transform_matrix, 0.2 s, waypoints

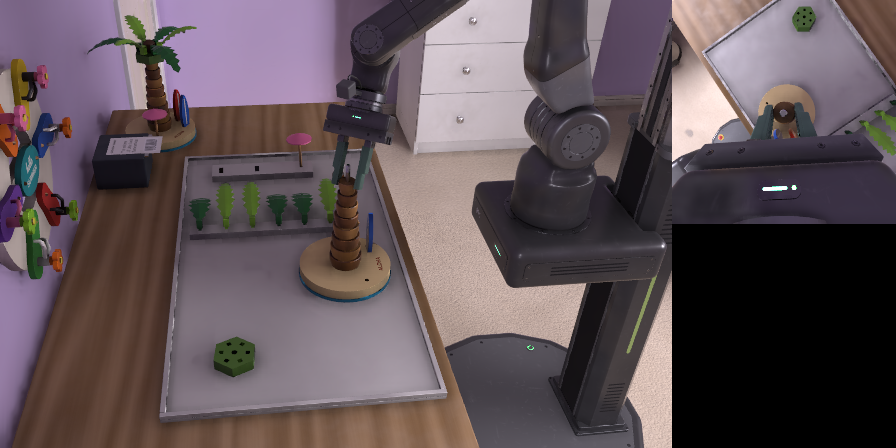R 466 63 207, 25 43 -87, 87 -50 0, 30. Base. Camera 625 1091 838, -11 -81 -57, -99 12 2
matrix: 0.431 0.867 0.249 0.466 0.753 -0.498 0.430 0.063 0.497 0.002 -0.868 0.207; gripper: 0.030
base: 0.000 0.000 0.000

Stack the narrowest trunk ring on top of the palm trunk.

matrix: 0.434 0.867 0.244 0.465 0.753 -0.498 0.431 0.063 0.495 -0.003 -0.869 0.206; gripper: 0.041
